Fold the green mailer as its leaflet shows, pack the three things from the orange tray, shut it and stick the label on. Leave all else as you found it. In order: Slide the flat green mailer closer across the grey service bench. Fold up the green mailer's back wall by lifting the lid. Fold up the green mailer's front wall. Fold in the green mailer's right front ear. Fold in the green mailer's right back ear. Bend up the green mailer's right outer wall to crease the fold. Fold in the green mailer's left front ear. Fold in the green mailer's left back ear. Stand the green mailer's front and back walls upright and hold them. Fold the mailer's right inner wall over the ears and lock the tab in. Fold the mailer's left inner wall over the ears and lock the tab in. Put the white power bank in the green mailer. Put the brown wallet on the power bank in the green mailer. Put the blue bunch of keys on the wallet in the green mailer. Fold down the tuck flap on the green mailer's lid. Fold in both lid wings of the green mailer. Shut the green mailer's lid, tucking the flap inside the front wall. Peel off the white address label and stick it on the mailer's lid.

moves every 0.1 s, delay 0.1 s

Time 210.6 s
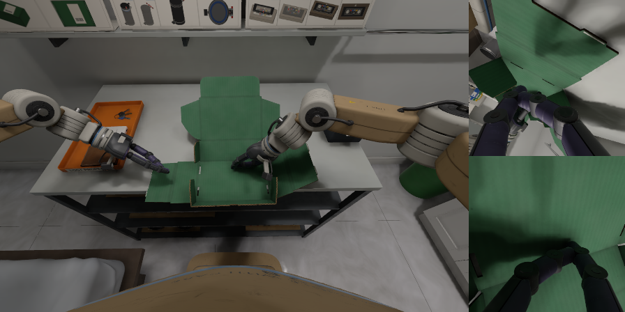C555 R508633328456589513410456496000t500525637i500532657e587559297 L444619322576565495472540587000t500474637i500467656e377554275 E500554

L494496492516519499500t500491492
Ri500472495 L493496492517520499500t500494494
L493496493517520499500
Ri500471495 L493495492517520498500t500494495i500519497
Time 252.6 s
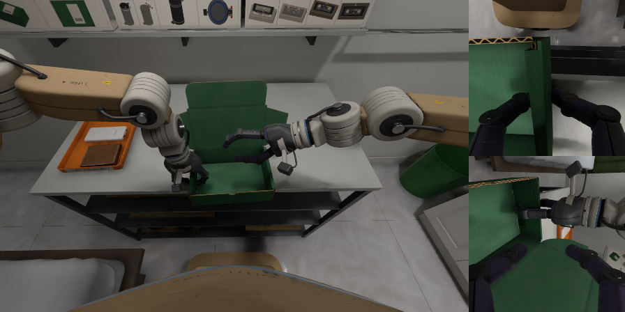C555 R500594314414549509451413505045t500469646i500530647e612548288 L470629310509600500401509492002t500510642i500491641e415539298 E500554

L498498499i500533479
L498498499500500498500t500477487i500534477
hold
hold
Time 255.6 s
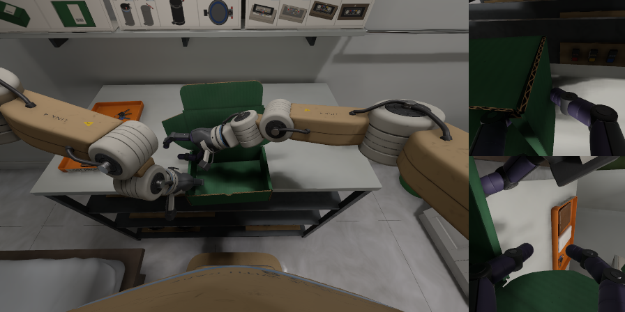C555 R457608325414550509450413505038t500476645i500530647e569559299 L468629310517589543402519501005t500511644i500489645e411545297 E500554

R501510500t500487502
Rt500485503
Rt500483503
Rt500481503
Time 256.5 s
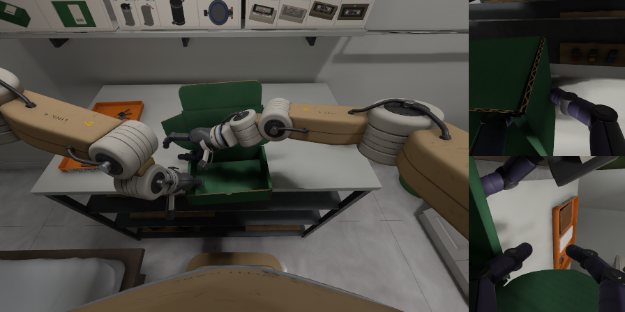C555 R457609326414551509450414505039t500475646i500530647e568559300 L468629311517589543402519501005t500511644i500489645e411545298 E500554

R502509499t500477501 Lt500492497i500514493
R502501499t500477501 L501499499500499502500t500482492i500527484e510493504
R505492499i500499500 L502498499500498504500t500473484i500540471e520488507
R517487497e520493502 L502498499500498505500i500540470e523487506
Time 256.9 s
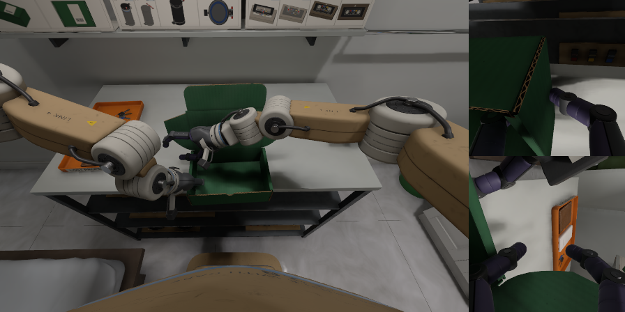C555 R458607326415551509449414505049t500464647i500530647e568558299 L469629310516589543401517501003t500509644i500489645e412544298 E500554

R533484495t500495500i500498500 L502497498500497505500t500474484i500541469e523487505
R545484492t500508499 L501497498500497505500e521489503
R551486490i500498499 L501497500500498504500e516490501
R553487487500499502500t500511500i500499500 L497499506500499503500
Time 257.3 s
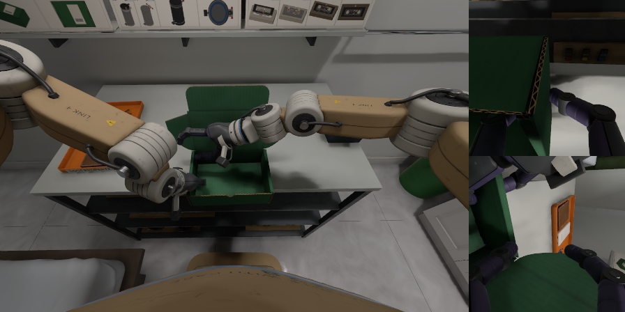C555 R471602323414550509450413505053t500460646i500529647e581554299 L469629310508590543401510497002t500508644i500489645e422538299 E500554

R553486485500499503500t500512500i500498500 L494498513
R551487483500499503500t500508499i500487497 L490499523500500501500
R551487482500499503500t500504500i500497500 L486499531500501500500
R551486483502498502500t500505499i500494499 L484499537500502500500
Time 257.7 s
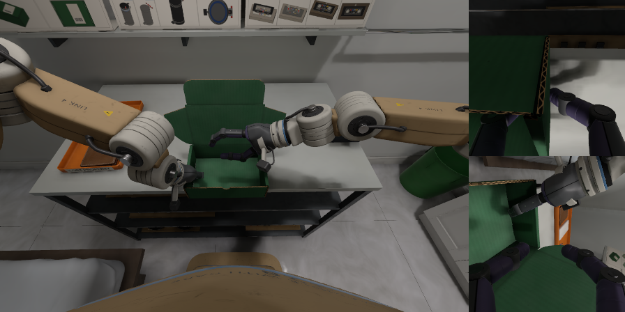C555 R490597319412547510453412505037t500471646i500525646e603552293 L466629316506590543400508497002t500508644i500490644e420537299 E500554

R550486486504496501500t500512497i500488496e543486470 L483498539e475498495
R550486491508493499500t500502500i500498500 L482498540500501500500e480499495
R547486496512491497500t500505499i500493498 L482498539500502499500e483500494
R546485501517488494500t500497502i500508503 L484499536e488502496
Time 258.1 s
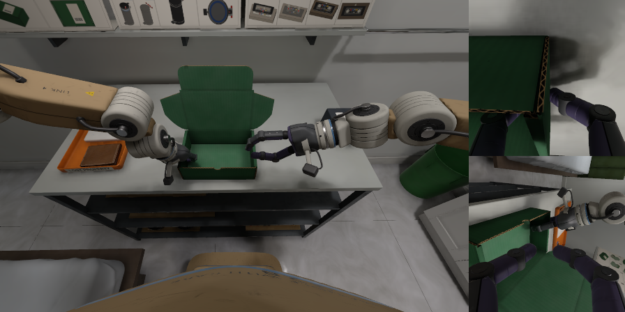C555 R514591314412546508454412495021t500478645i500516644e621547280 L458628334506591542400507499002t500509644i500490644e409536297 E500554

R544484506521485492500t500498501i500505502 L486498531501501500500e495500499
R542485510524482490500t500499501i500506502 L490499519
R542484513526480489500i500501500 L494498512t500476486i500538473
R541484514527480489500t500505499i500494498 L497498505t500482491i500532481
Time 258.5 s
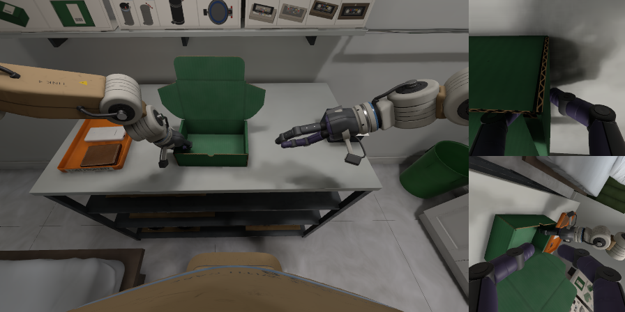C555 R532586317416554505449425458027t500477646i500520646e629539272 L453628345507591542400507500002t500509644i500490644e406536296 E500554

R541484514528481489500t500503500i500499500 Lt500488495i500522489
R541484514528481488500t500507498i500490497 L500498499t500496498i500508497
R540484513527481488500t500501501i500501502 L501496498t500500499i500499500
R541484513528481488500t500505498i500493498 L500486499t500502499i500497500
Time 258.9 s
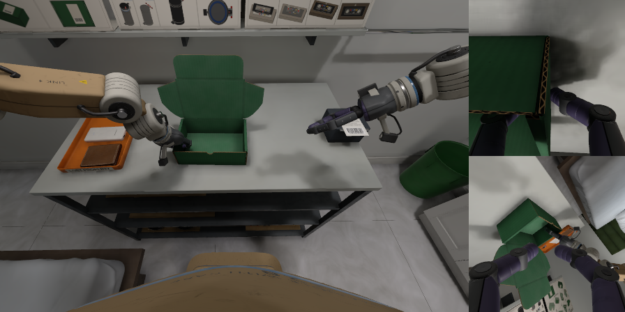C555 R549580324423564507457457421016t500483645i500515645e632532268 L453628346507590542400507500004t500510645i500489645e406537296 E500554

R538485512526482489500t500498501i500504502 L500475499t500502499i500497499
R525489507517488492500 L499464498500501500500i500498500
L497459499t500505500i500496500
R500498500 L488464498498505500500t500506501i500496501
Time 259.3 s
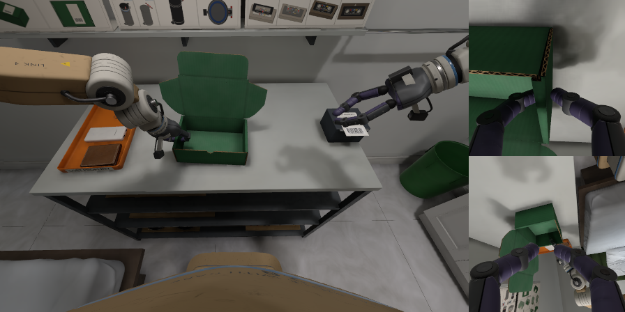C555 R562576328429570512472487405018t500482646i500517646e632526266 L453617346507590542400508501010t500513644i500486645e404531295 E500554

L478472497496511501500t500509502i500492502
L466485496495518503500t500508501i500493501e475487485
L457492496494522504500t500508501i500492501
L452497495493525504500t500507500i500493500
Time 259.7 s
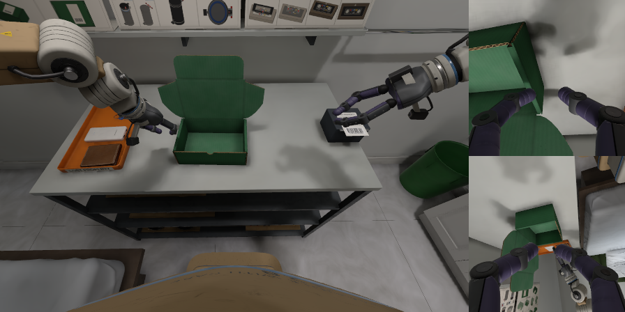C555 R562576328430570511472487405020t500482646i500518647e632526266 L443608345512593536402505520028t500523645i500478646e396524289 E500554

L452498495492525504500t500506500i500494500
L451499495492525505500t500507500i500493500
L452500495493526505500i500494500
L454502495495525506500t500507500i500492500
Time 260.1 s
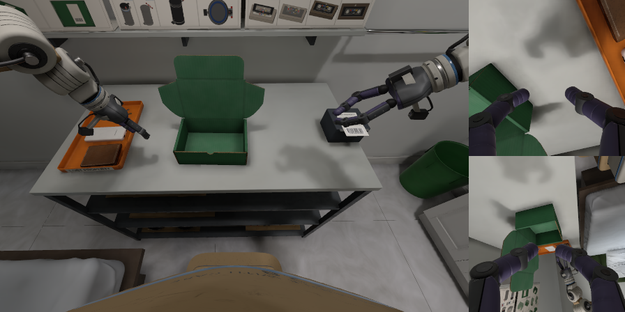C555 R563576328430570512472487405020t500482646i500518647e632526266 L425607343516596522413503549041t500530646i500471646e387522283 E500554

L452503495495526507500e502502502
L453504495496525508500t500507500i500492500e505507506
L454506494496525508500t500506500e506509507
Re499497501 L455507494497525508500t500508500i500492500e507508508
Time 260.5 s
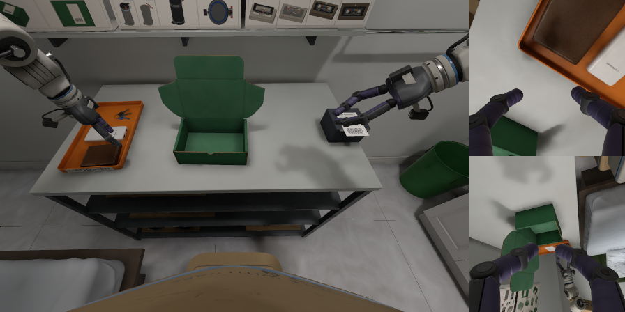C555 R563576328430570512472487405020t500482646i500518647e632526266 L403610341513599508439501579059t500538646i500462646e386523282 E500554

L453508494497526509500e509509509
L453507494497526509500t500507500i500492500e511512511
L457507494497524508500
L474504496499515505500
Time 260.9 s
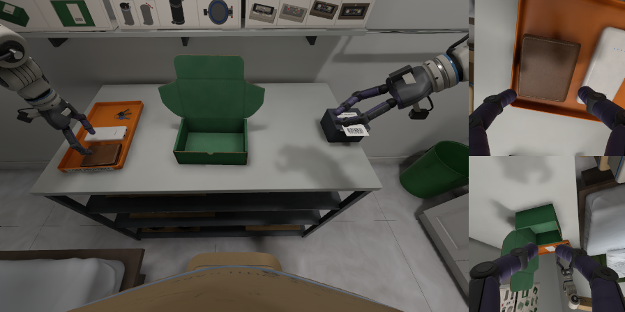C555 R563576328430570512472487405020t500482646i500518647e632525266 L384613339504600501472500596075t500546646i500455647e388526285 E500554

L490501498500506503500
hold
hold
hold
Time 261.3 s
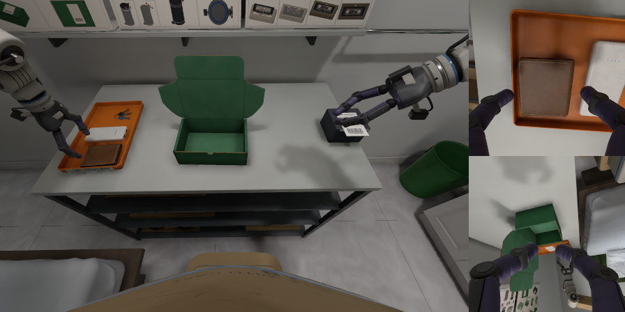C555 R563576328430570512472487405020t500482646i500518647e632525266 L379614338500600500481500598079t500548646i500452646e390528286 E500554

hold
L501499498
hold
L501499498
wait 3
B502504496
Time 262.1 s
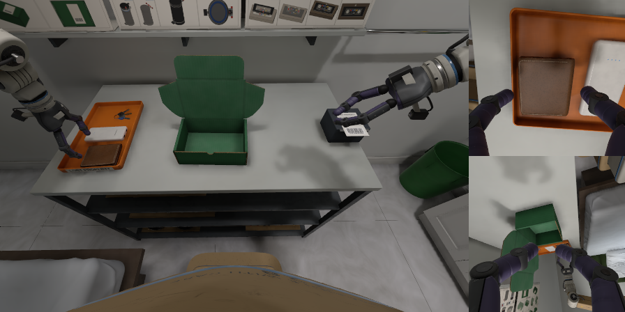C555 R563576328430570512472487405020t500482646i500518647e632525266 L379614338500600500480500598079t500548646i500452646e390528286 E500554

B509514485
B517527471
L497502500 B523535462
B523536462
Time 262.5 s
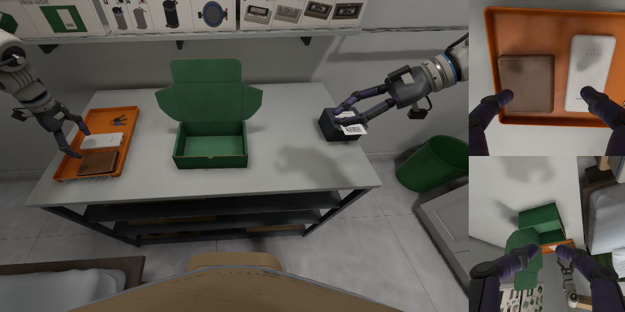C555 R562576329430570512472487405020t500482646i500518647e632525268 L379614339500600500481500598079t500548646i500452646e390528284 E500554

B517527471
B509515484
hold
hold
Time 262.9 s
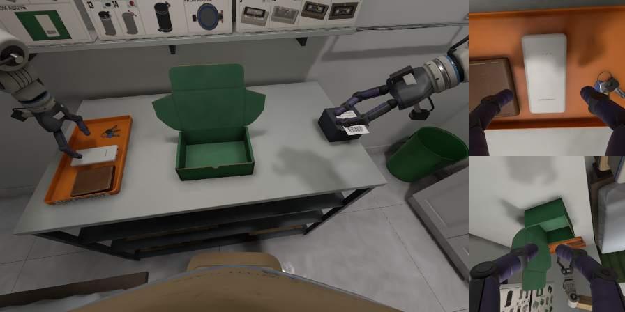C555 R563576328430570512472487405020t500482646i500518647e634525265 L380615338500600500480500598079t500548646i500452646e391527285 E500554

hold
hold
hold
hold
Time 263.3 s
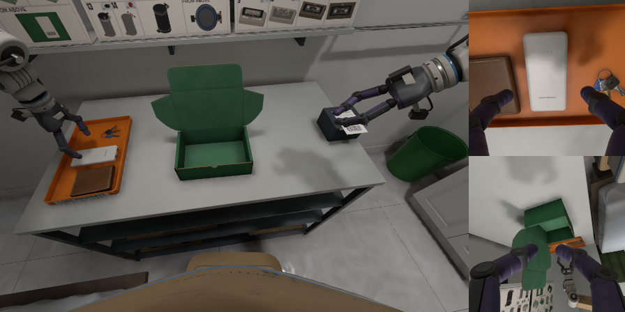C555 R563576328430570512472487405020t500482646i500518647e632525266 L379615338500600500480500598079t500548646i500452646e390528286 E500554

hold
hold
hold
L499513499
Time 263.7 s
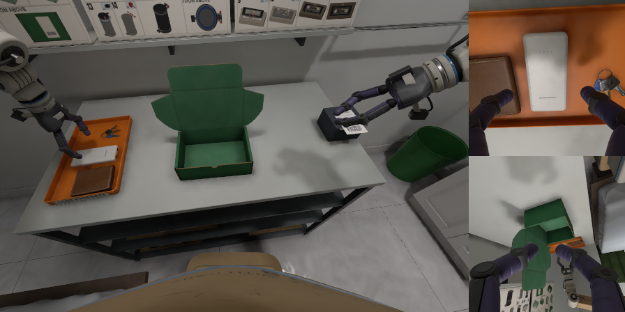C555 R563576328430570512472487405020t500482646i500518647e632525266 L379614338500600500480500598079t500548646i500452646e389528286 E500554

L497526499
L497529499e506526507
L498523499e506524505
L500518498e505518503
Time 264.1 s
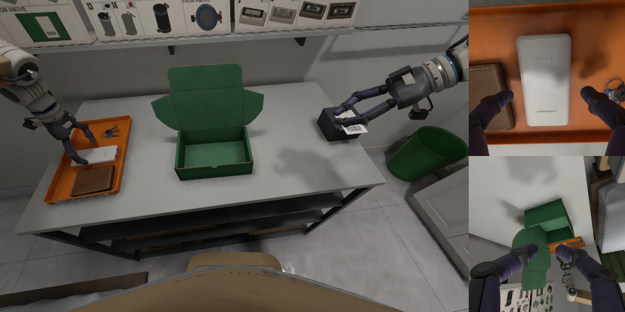C555 R563576328430570512472487405020t500482646i500518647e632525266 L378624338500600499480501598079t500548646i500452646e391534288 E500554

L500514498e505513503
L500508498e505510502
hold
L501499498
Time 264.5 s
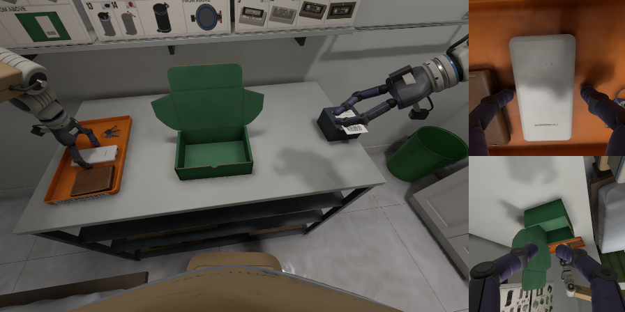C555 R563576328430570512472487405020t500482646i500518647e632525266 L378630338500600500480500598079t500548646i500452646e391539288 E500554

Lt500498500i500501500
Lt500493500i500509500
L500499498t500497500i500503500
Lt500492500i500511500
Lt500502500i500498500
